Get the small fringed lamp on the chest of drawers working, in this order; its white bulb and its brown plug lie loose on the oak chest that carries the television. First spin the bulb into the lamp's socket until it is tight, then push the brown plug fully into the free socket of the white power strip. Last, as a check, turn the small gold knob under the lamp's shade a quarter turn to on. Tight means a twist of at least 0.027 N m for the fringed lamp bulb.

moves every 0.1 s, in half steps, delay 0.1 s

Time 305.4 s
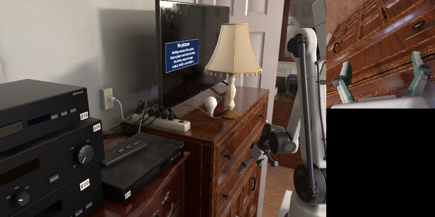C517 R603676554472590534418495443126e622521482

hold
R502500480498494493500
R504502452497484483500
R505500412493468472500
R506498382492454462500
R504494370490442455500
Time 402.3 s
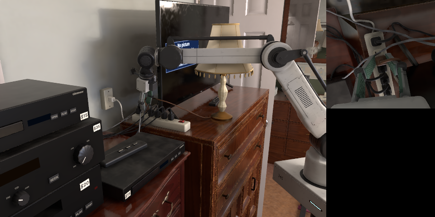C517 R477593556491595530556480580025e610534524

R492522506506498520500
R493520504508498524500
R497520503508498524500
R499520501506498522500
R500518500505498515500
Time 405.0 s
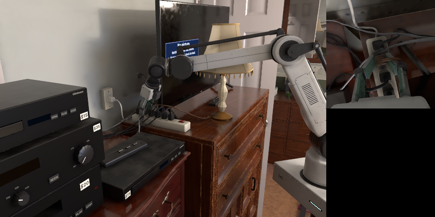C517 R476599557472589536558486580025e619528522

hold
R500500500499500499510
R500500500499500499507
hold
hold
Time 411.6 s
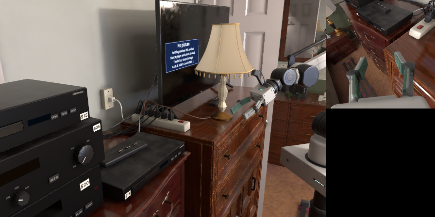C517 R576588512421550465460500591066e739520575

B447447500
B447448500
B449450500
B451452500
B454454500
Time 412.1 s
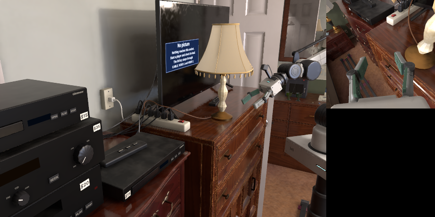C517 R598587548421550465460500591066e763520613

B457457500
B461462500
B466467500
B471471500
B476476500
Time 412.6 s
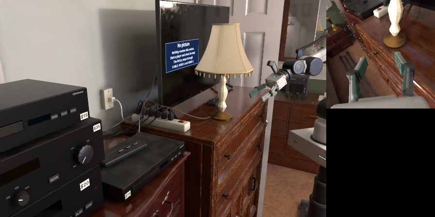C517 R613587572421550465460500591066e778520636

B482482500
B488488500
B494494500
hold
hold
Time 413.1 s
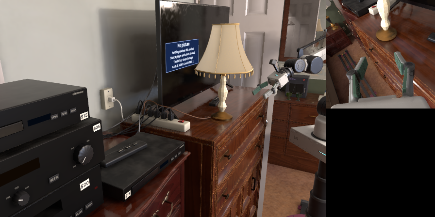C517 R618587580421550465460500591066e782520643

hold
hold
R474502495499498501504
R446506491497494503500
R416510485499492504500
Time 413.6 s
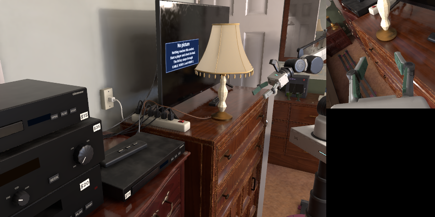C517 R618588580421550465459500591066e781519642

R403512484497490506500
R399512480497490506500
R396512483497490506500
R395514481497490506500
R397512481497490506500
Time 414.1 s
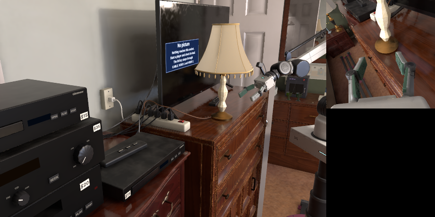C517 R598590577422546459453500588070e760514634

R405512482497490506500
R416510485499492504500
R443506491497494503500
R470502494
hold
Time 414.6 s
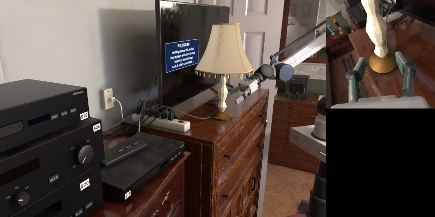C517 R580592573423543453448500585070e739513628

hold
hold
R483510489500500500496
R468520479500500500493
R455526472
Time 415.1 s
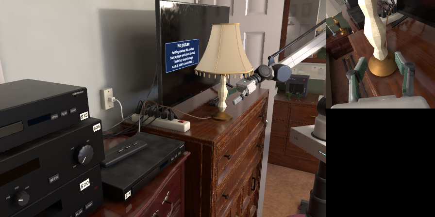C517 R577593573423542452447500585063e737513628

R455526472500500500495
R462520473
R467518477
R477514484
hold
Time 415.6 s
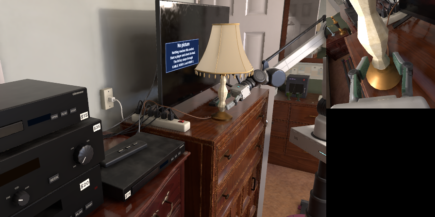C517 R569598567423542452447501585058e725515625

hold
hold
R499500501501500499479
hold
hold
hold
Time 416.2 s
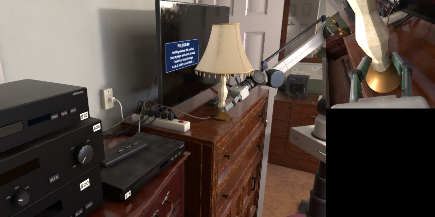C517 R568598567423543452447500585049e724515624

R500500500
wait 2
R504498498500502500500
R507496498
R513496498500504500500
R518496498499506501500
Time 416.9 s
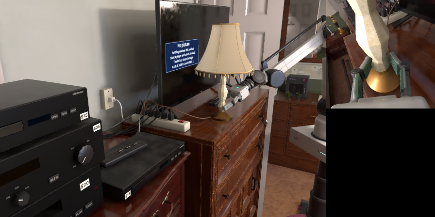C517 R568598567423543453448500585041e724515624

R524496498500506503500
R527496498500506503500
R527496498500506500500
R523496499500506500500
R518498498
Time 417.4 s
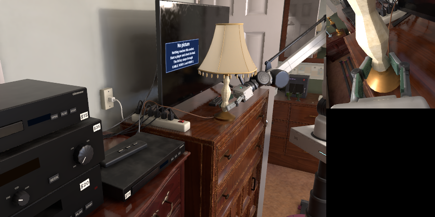C517 R572598566421542456451500587041e728514625

R515498498501504501500
R513500498
hold
hold
hold
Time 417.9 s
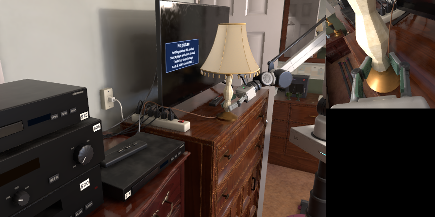C517 R574598566420542458454500589041e730514625

hold
R503500500500500500519
hold
hold
R499500501
R503498503
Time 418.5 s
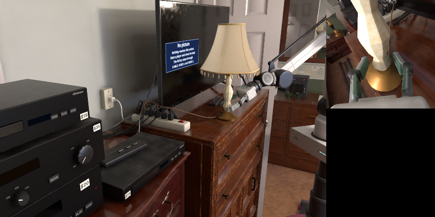C517 R575598565420542458454500589060e730514625

R522484512500494503500
R542470523497488506500
R551456531493480513500
R548450534489472520495
R531450531487468526500
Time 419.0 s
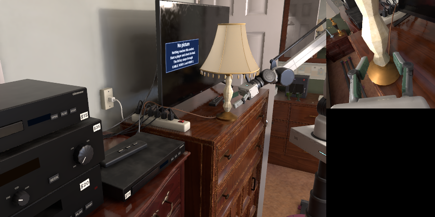C517 R581593569421538452448500585060e738513628

R518454528485466527494
R511456524486464530500
R505458521486464530496
R504460520486464530500
R501460520484466529496
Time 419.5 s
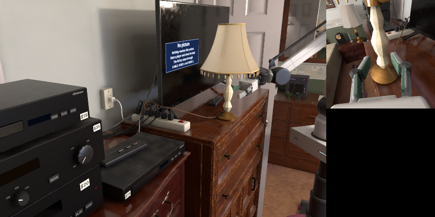C517 R585585574429520432430496572047e737513629

R499462518484466529500
R496464519483466530497
R494464519483466530500
R489466517481468532497
R486466517481468532500
